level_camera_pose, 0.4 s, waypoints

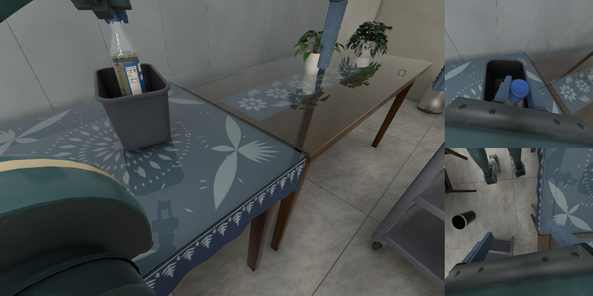R 184 70 254, 0 100 0, -76 0 65, 110. L -269 50 618, -16 52 84, 98 0 19, 32. Camera 415, 0 60 80, 100 0 0
R546517314500600500424500565110 L433512405484552584598500519032

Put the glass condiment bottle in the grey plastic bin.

R546517313500600500424500565110 L433535404488553584599501514000
